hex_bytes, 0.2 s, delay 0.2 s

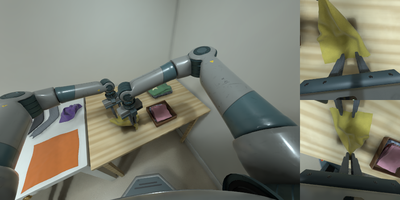R -103 560 331, 1 100 0, 79 0 62, 8. L -232 633 438, 9 99 -13, -79 0 -61, 40. Base. Camera 664, 0 73 68, 100 0 0

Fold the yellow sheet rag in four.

800800800800800800F487FF80180A800800800B04800800800
